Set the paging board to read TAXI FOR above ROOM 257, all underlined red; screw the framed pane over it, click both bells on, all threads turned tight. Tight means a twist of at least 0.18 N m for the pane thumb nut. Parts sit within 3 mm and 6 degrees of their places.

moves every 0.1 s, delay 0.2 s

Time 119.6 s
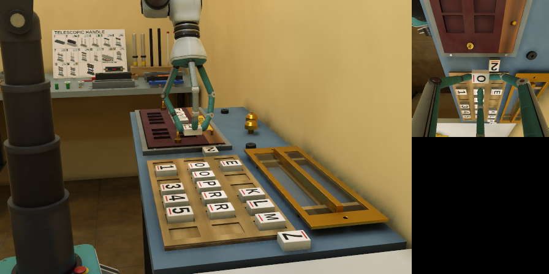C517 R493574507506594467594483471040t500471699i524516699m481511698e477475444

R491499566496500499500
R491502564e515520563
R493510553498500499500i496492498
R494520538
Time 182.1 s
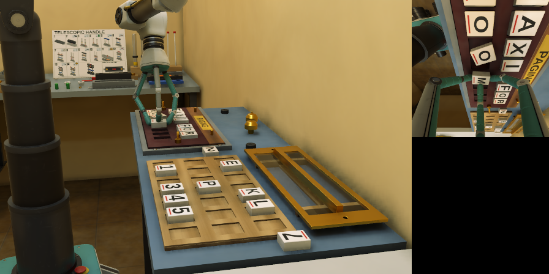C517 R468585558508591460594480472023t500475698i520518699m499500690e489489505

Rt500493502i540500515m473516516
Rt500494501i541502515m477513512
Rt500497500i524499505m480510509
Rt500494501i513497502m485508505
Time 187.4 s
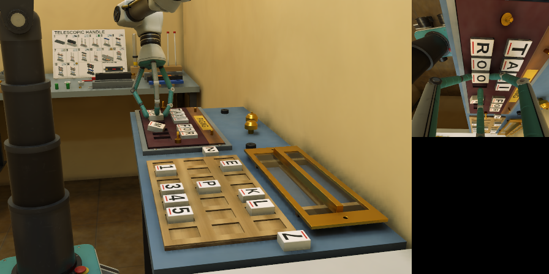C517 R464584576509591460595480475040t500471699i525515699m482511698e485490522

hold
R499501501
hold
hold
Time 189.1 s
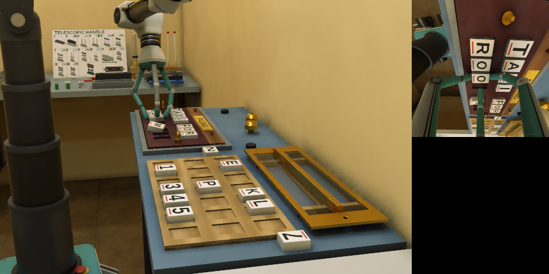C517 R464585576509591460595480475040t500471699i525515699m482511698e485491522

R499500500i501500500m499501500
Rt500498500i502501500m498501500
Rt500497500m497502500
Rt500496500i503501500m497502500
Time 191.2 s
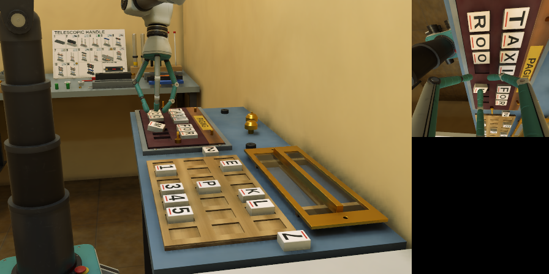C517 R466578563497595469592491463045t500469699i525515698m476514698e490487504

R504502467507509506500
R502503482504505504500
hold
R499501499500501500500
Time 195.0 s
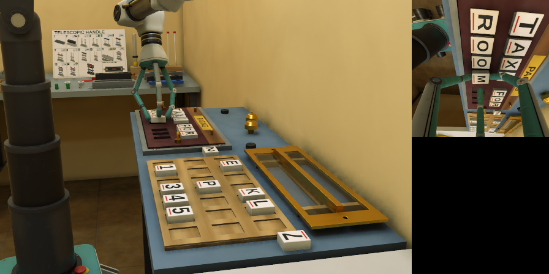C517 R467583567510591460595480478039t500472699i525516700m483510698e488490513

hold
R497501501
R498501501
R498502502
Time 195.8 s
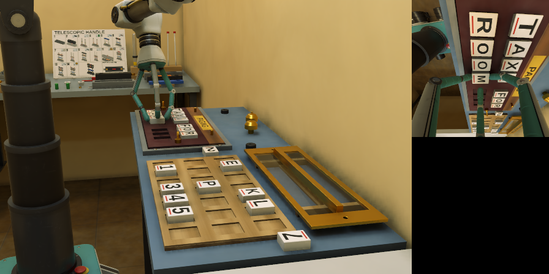C517 R466584567511591461594478475039t500472699i525516700m483510698e487491514

hold
hold
Rt500503499i498496499
Rt500499500i500499500
R499500501i501500500m499501500
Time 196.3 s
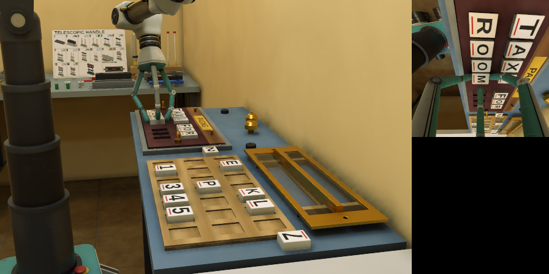C517 R466585567511591461594478475038t500472699i525516699m483510698e487491514

Rt500498500i501501500m498501500
Rt500497500i502501500m497502500
Rt500496500i503501500m497502500
Rt500495500
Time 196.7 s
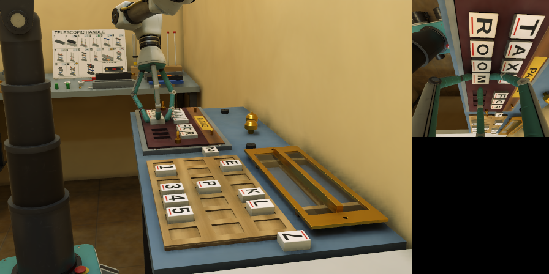C517 R466585567511591461594478475040t500471699i526517700m483510698e487491514

Rt500495501i501500500
Rt500495501m499500500
Rt500495501
R498500500t500492501i501500500m493504501
Rt500492501m492505501
Rt500492501m493504501
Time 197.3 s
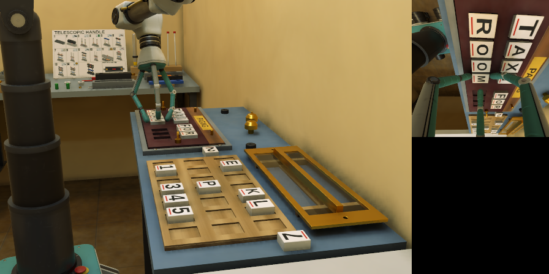C517 R466585568511591461594478475047t500468699i529518700m479512698e487491514

Rt500492501i501500500
R498495500m498501501
R498486500
R503478492t500503501i496497500m504498501e509487490
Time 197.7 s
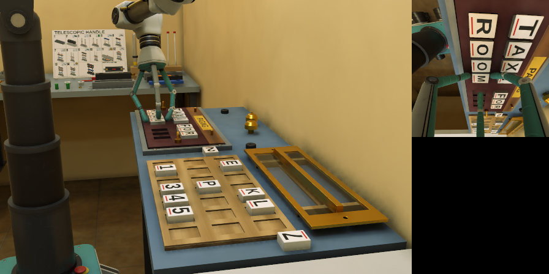C517 R466585568511591461594478475055t500465699i529518700m471517699e487491514

R512473480500501500500t500511500e514481475
R521477465501501500500t500501500i499499500m501499500e515478457
R528486453502501501500t500505498i492495498m508495498e513479444
R531493446502501501500t500504500i499499500m501499500
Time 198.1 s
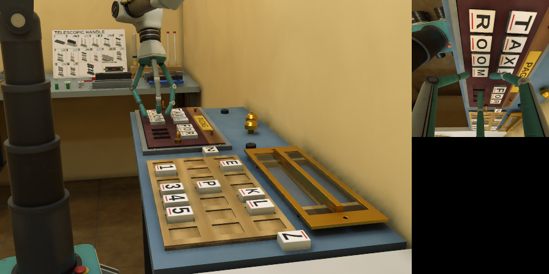C517 R467579565511592461594478475051t500465700i527515700m473516700e489488511

R532497444502501501500t500506499i496498499m504498499
R533498444502501501500t500508499i493496498m507496498
R533498445502501501500t500501500i502501500m498501500e496480436
R533499444502501501500e493478438
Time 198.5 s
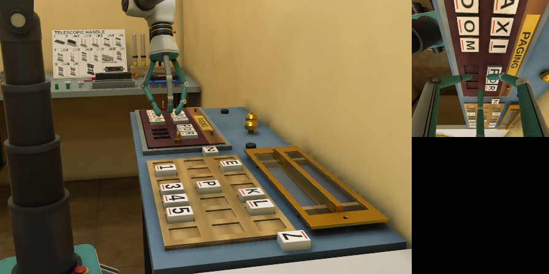C517 R477576549509593464594480473042t500470699i523513699m477513699e493481491

R533499444502501501500i506504502e490477440
R533499444502501501500e487477443
R533498444503501501500t500499500e484477446
R531502447
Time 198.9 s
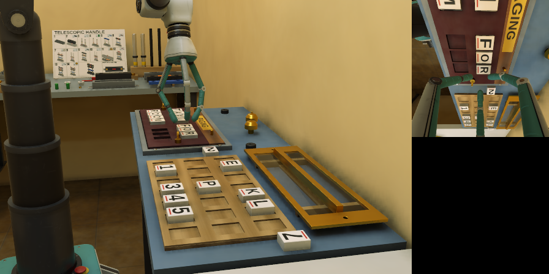C517 R489576530507594466594482472044t500472699i525514699m476514699e492475470

R528509452502500500500
R521516464502500500500
R513521478
R505518491
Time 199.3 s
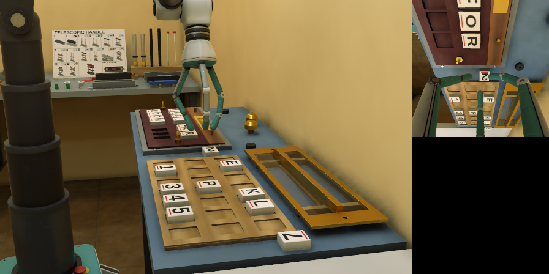C517 R500577512506595469594484470045t500471699i525515700m475514699e486468453

R500511498
R499504501
hold
hold
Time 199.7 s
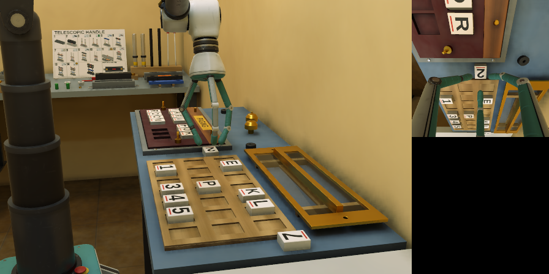C517 R504584507506595470594485470045t500471699i525515700m475514699e484469450

hold
R499504502
R499510503
R499513502
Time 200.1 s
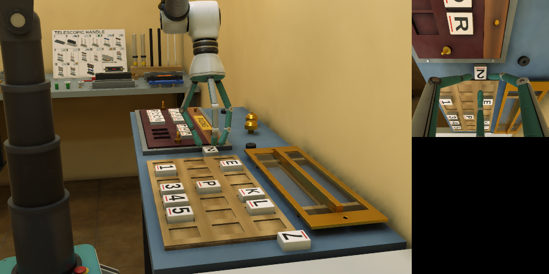C517 R504584507506595470594485470045t500471699i525515700m475514699e484470450

R499512501t500502500i497498500m502499500
R499507501t500508500i493495500m507496500
R499503501t500503500i499499500m501500500
Rt500505499i493496498m506496499
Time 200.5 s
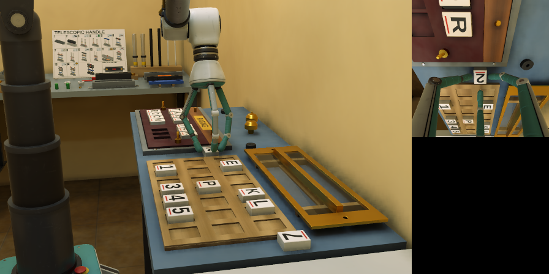C517 R504588507506595470594485470042t500472699i524514700m476514699e484472452

Rt500505498i493496497m506497498
hold
R499497501t500505499i495495499m504498499
R499489501i496493499
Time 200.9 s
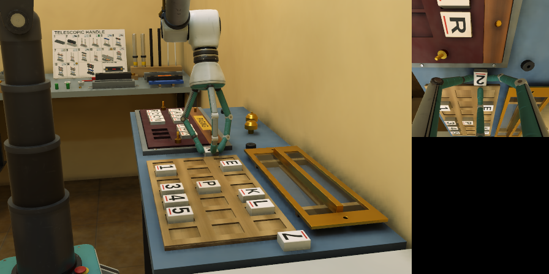C517 R504589507506595470594485470030t500476699i519513699m484509698e484472452

R498478502m501499500e502488496
R493466508499496500500
R487459515499489500500
R479465524498477500500
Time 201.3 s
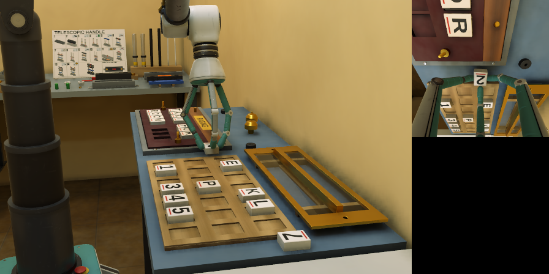C517 R504585508506595470594485470029t500477699i519513699m486508697e484471452

R473476532498465499500
R468488538498457499500e510503519
R465495542498454499500
R464498544498453498500i496493498
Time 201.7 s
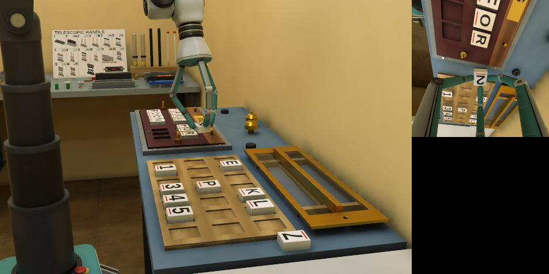C517 R498575515515595472599484498029t500477699i519513699m486508697e486468453

R463499545498453498500e510511529
R462499544499452498500e505515525
R463499544499452498500e501519520
R463501542499453498500e493528511
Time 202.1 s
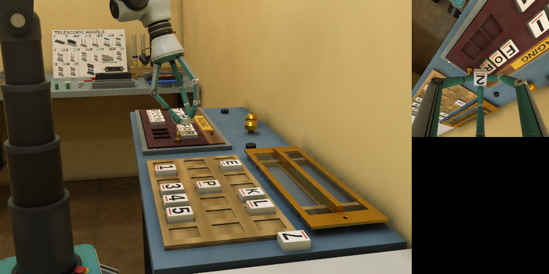C517 R487574531530594482585482550029t500476699i519512699m486508697e490471462

R466503540500455498500e488531504
R472511533500463498500e488528503
R480520525501473499500e487525500
R488524515500484499500i496493498e486523497
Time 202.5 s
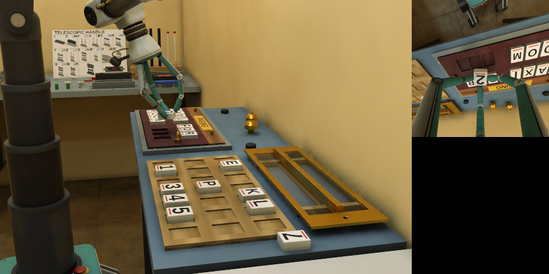C517 R476575546537593500546482587029t500476699i520512699m486508697e489480469

R494522508e487518494
R497514503e491511494
Re496503495
hold
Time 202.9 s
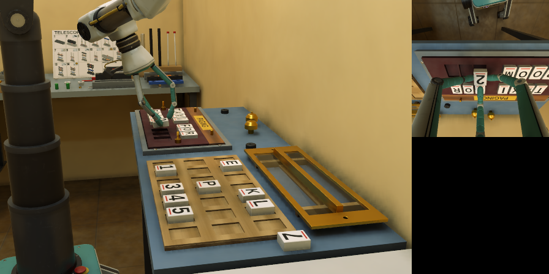C517 R472582551538592507529481594029t500476699i520512699m486508697e485488470

hold
hold
R498501499
R498502498
hold
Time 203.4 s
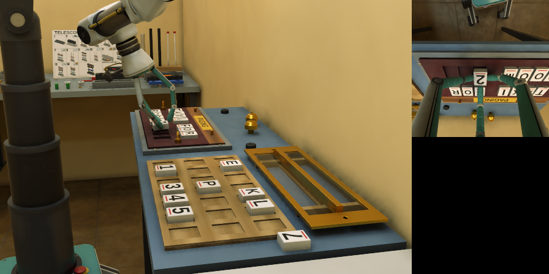C517 R472583551538592507528481594029t500476699i520512699m486508697e484489469

R498501499
R498501500
R497502500
R497503501
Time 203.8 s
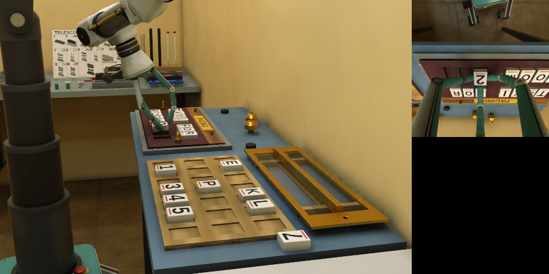C517 R472584550538592507529481594029t500476699i520512699m486508697e483490469

R497503501
R498502501
hold
hold
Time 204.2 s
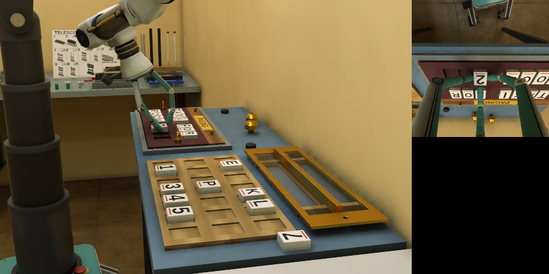C517 R471586550538592507529481594029t500476699i520512699m486508697e483490469

hold
Rt500502499i498496499
Rt500501500i500500501
Rt500499500i501501500m499501500
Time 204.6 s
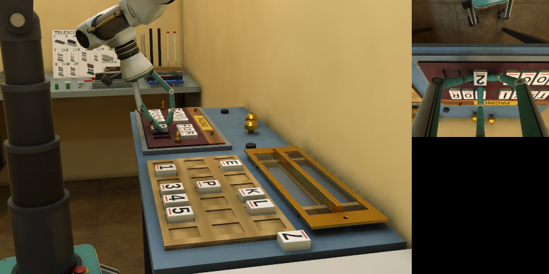C517 R471586550538592507528481594029t500476699i520512699m486508697e483490469

Rt500498500i502501500m498501500
Rt500498500i503501500m497502500
Rt500498500
Rt500499500i503501500
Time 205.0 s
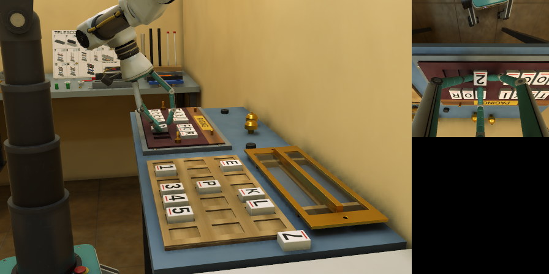C517 R471586550538592507528481594032t500474699i521513699m485509697e483490469

Rt500501500i503501500
Rt500498500i506502500m494503501
Rm493504501
Ri506502501m493504501
Rt500499500i506502501m496502501
R499494500
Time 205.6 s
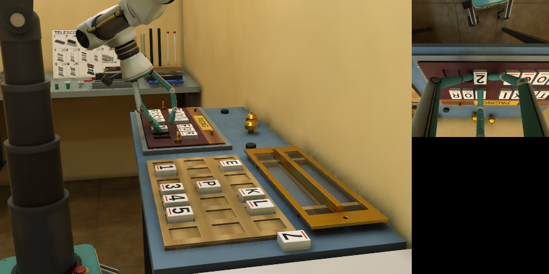C517 R471586550538592507529481594041t500471699i524515698m479512698e483490469

R499484500i506501502m499501501
R500476491500496500500t500494500i508503501m495503500
R503472475500490500500i502502500m495503500e492477454
R506477455500484501500i499501499m496502500e480467429
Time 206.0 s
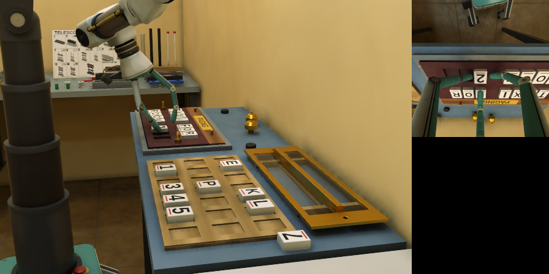C517 R471584550538592507528481594049t500471699i530516700m475515699e483490469

R507485441500480501500e464461411
R508492433500477501500e450455406
R508497431500475501500e442448411
R509498430499474500500
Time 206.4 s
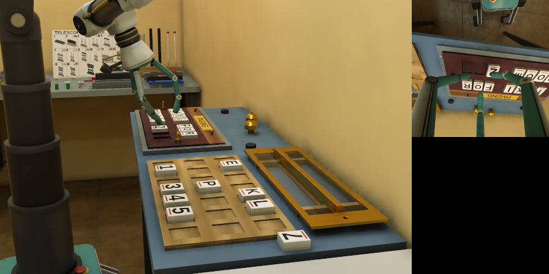C517 R473577539535593513514481597057t500465699i531518699m470517699e479481450

R509498431499474500500
R509498431499475501500
R510499431499475501500
R510499431499475501500
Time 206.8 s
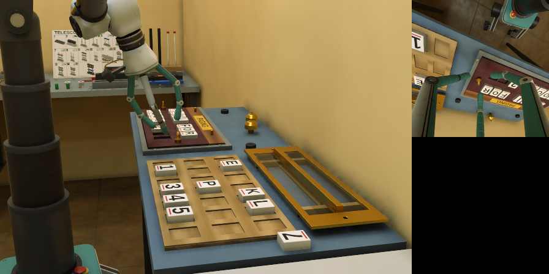C517 R476576515529593521486482597057t500465699i531518699m470517699e460463423

R510499431499475501500
R510498433500475501500
R510498435500476500500
R510498437499476500500
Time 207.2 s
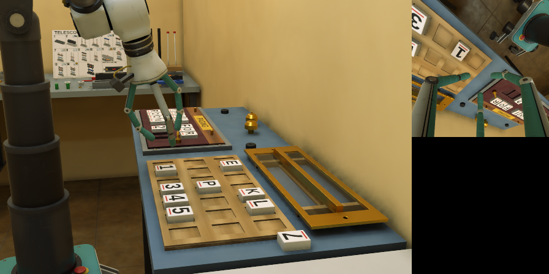C517 R479576492520594527458483589057t500465699i531518699m470517699e442447410

R509498440498477499500
R508498442498478500500
R508499442498478500500
R508499442499477500500
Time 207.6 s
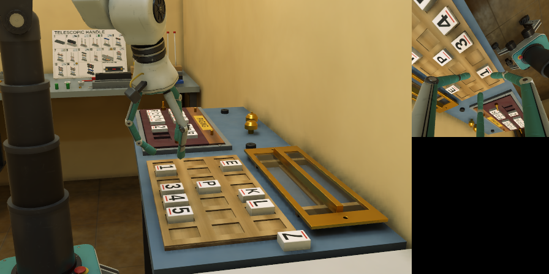C517 R483576470512594532436483575057t500465699i531518699m470517699e432437406

R508499440499476501500
R508498438499475501500
R508499440499476500500
R508503444499476500500
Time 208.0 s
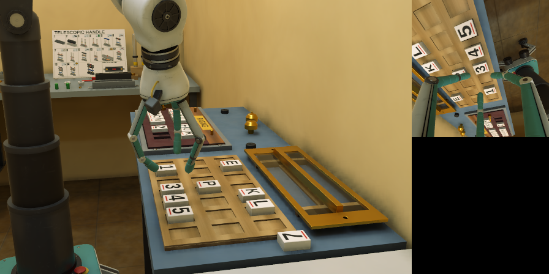C517 R486577449504595532419484556057t500465699i531518699m470517699e432433406

R506510458499482500500
R503517475
R500516490
hold
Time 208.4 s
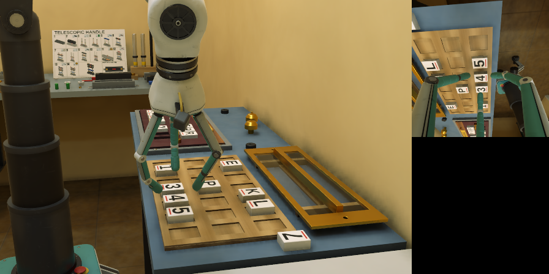C517 R489578430495595531407485533057t500465699i531518699m470517699e434436407

hold
hold
R499499501
hold
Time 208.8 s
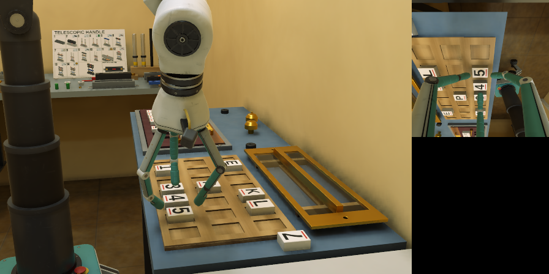C517 R489582427494595531406484530057t500465699i531518699m470517699e437439408

R499500501
R499505501
R500510501
R500513501
R500511501
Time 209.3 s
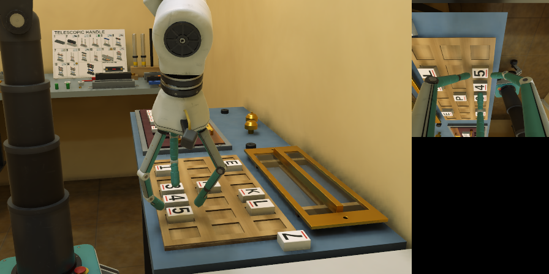C517 R489583427494595530406484530057t500465699i531518699m470517699e437439408

R499507501
hold
hold
Rt500503500i497498500m503498500
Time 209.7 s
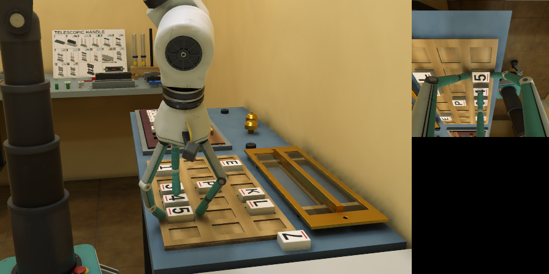C517 R490587427494595530406484530057t500465699i531518699m470517699e440442409

Rt500509500i492495500m508496500
Rt500511500i490494500m509495500
Rt500503499i496497499m505497499
Rt500502499i495495498m504498499
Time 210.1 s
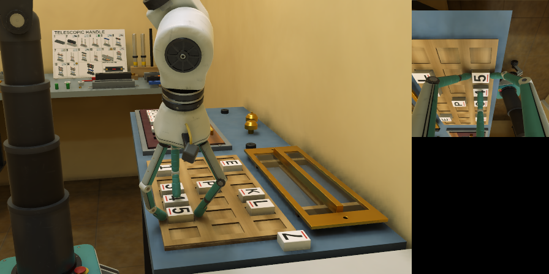C517 R490587427494595530406484530050t500469699i527516699m473515699e440442409

hold
R499495502t500507499i493494498m504497499
R499486502i494494499
R498474506
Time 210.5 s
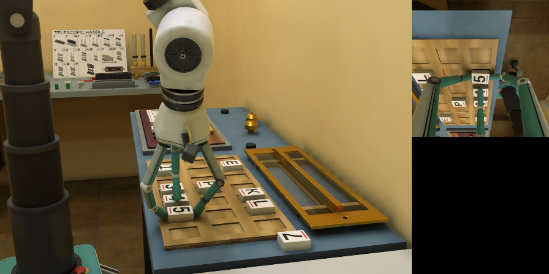C517 R490587427494595530406484530042t500470699i524515699m480512698e440442409

R496464517i494492499
R494462532501500500500
R491472549
R490484561502500500500
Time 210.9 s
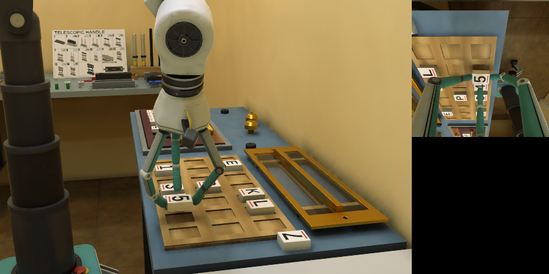C517 R490581429494595530406485530038t500472699i524516699m483509698e437438408

R489494567
R489497569502500500500
R489499570503500500500i495491498
R489499570
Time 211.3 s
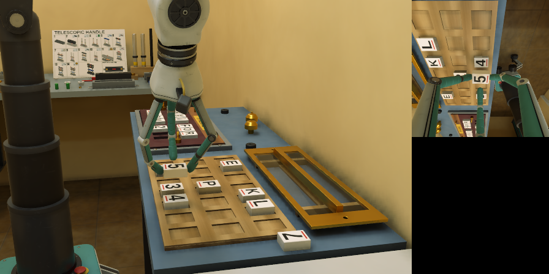C517 R486574446494595531406484530038t500472699i524516700m483509698e434434407

R488499570503500500500
R488499570
R488499570502500500500
R488499570502500501500
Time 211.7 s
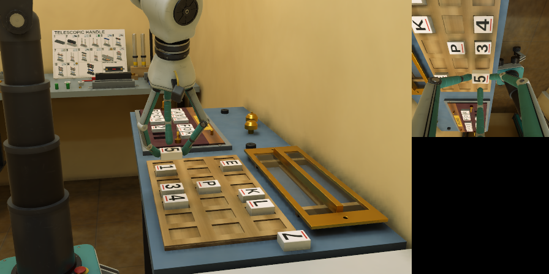C517 R483574470494594534406483529039t500471699i525515700m483509698e437437408

R488499570503500501500
R488499569
R489499569
R489499569502500500500e527534518
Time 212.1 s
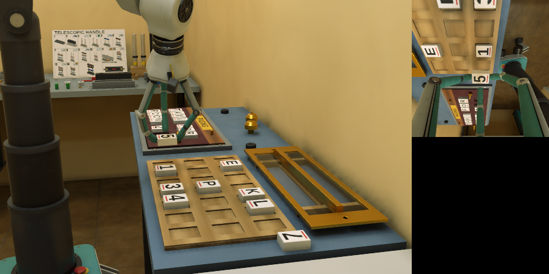C517 R479574493493593536406482529039t500471699i525515700m483509698e444446411

R489499569
R489499569503500500500
R488499569
R488502566
